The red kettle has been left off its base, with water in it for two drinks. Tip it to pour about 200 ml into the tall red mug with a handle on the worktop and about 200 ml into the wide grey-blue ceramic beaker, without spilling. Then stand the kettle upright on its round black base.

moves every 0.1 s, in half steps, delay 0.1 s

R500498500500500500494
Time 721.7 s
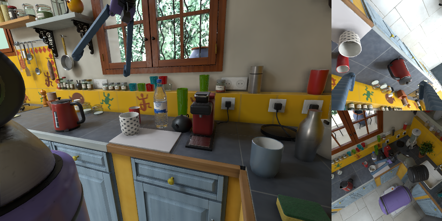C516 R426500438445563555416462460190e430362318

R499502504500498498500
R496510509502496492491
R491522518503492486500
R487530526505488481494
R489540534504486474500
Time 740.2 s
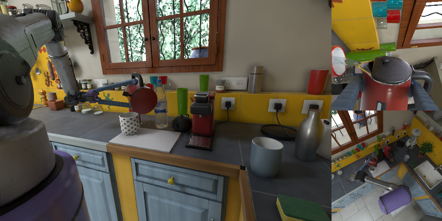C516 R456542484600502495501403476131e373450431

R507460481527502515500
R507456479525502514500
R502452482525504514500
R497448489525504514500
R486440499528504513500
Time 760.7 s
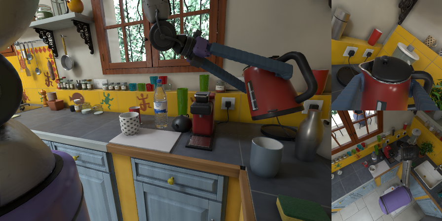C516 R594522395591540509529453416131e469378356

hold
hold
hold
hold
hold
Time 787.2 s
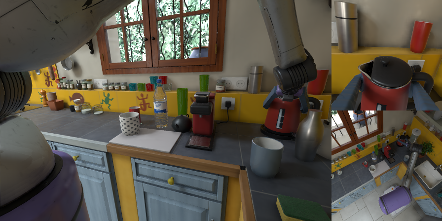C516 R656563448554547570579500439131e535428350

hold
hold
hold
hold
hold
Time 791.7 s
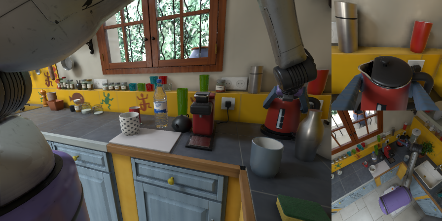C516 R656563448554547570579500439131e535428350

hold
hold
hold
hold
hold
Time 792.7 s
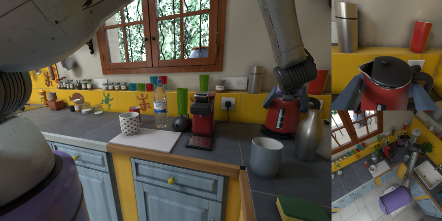C516 R656563448554547570579500439131e535428350

hold
hold
hold
hold
hold
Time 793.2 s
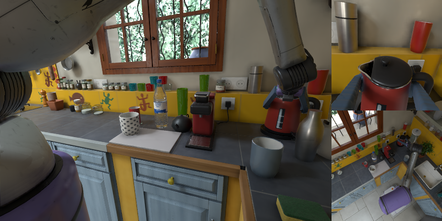C516 R656563448554547570579500439131e535428350

hold
hold
hold
hold
hold
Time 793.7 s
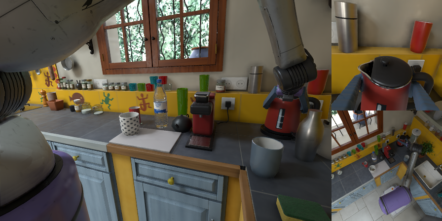C516 R656563448554547570579499439131e535428350

hold
hold
hold
hold
hold
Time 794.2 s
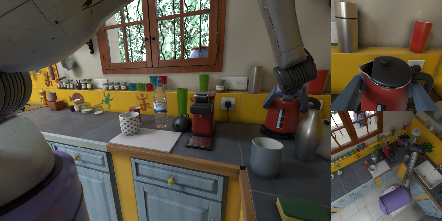C516 R656563448554547570579499439131e535428350

hold
hold
hold
hold
hold
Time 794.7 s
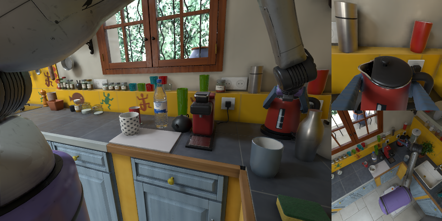C516 R656563448554547570579499439131e535428350

hold
hold
hold
hold
hold
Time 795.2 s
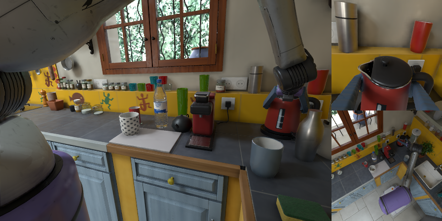C516 R656563448554547570579499439131e535428350

hold
hold
hold
hold
hold
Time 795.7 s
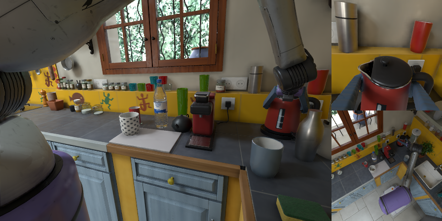C516 R656563448554547570579499439131e535428350

hold
hold
hold
hold
hold
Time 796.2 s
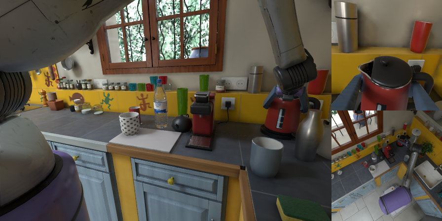C516 R656563448554547570579499439131e535428350

hold
hold
hold
hold
hold
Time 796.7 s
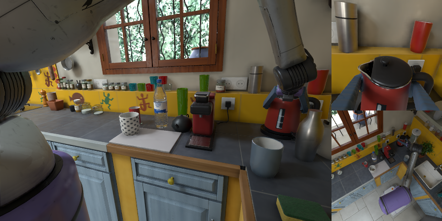C516 R656563448554547570579499439131e535428350

hold
R500504500
R501504504
R504502509
R505502512
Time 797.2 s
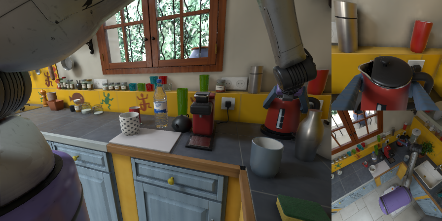C516 R657563449554548569579499439131e535429351

R505502512
R505502512
R503502511
R504502509
R502500507
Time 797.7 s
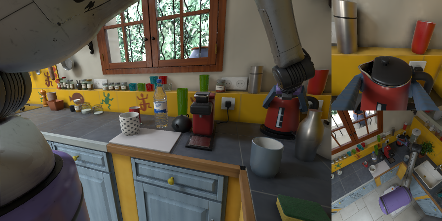C516 R658564452554548569579499439131e535430352

hold
hold
hold
hold
hold
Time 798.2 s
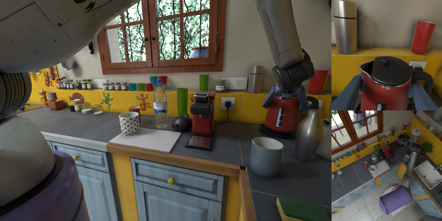C516 R658564452554548569579499439131e535430352

hold
hold
hold
hold
hold
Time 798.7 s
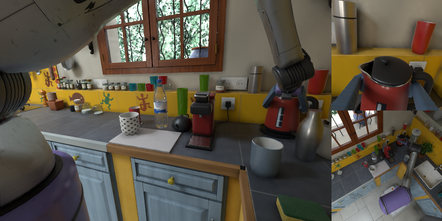C516 R658564452554548569579499439131e535430352

hold
hold
hold
hold
hold
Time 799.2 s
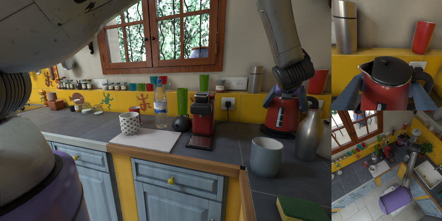C516 R658564452554548569579499439131e535430352

hold
hold
hold
hold
hold
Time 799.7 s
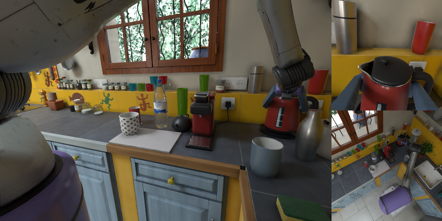C516 R658564452554548569579499439131e535430352

hold
hold
hold
hold
hold
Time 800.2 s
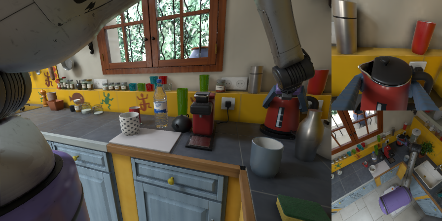C516 R658564452554548569579499439131e535430352

hold
hold
hold
hold
hold
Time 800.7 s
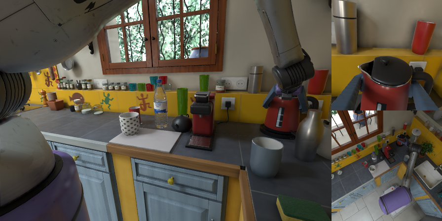C516 R658564452554548569579499439131e535430352

hold
hold
hold
hold
hold
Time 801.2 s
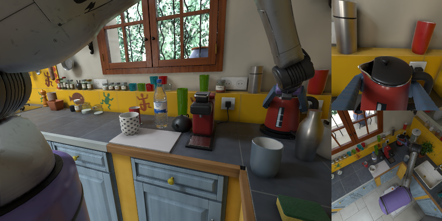C516 R658564452554548569579499439131e535430352

hold
hold
hold
hold
hold
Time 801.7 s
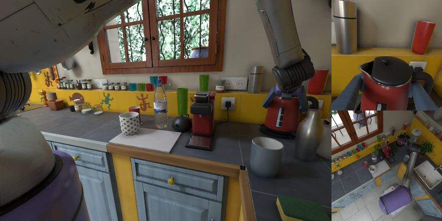C516 R658564452554548569579499439131e535430352

hold
hold
hold
hold
hold
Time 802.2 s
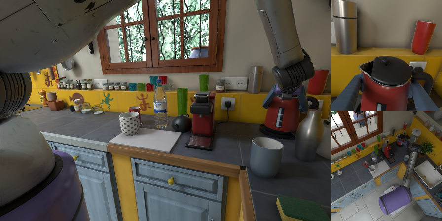C516 R658564452554548569579499439131e535430352

hold
hold
hold
hold
hold
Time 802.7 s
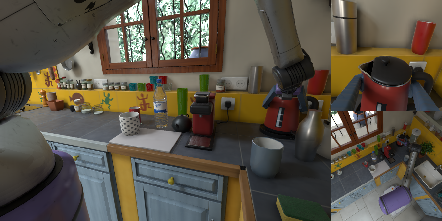C516 R658564452554548569579499439131e535430352

hold
hold
hold
hold
hold
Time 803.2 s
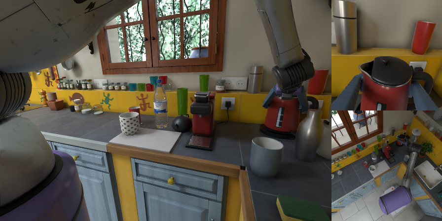C516 R658564452554548569579499439131e535430352

hold
hold
hold
hold
hold
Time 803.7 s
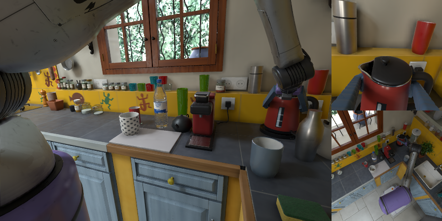C516 R658564452554548569579499439131e535430352

hold
hold
hold
hold
hold
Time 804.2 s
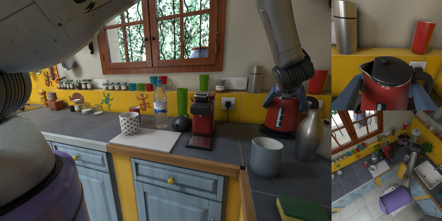C516 R658564452554548569579499439131e535430352

hold
hold
hold
hold
hold
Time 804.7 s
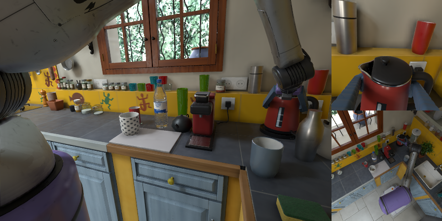C516 R658564452554548569579499439131e535430352

hold
hold
hold
hold
hold
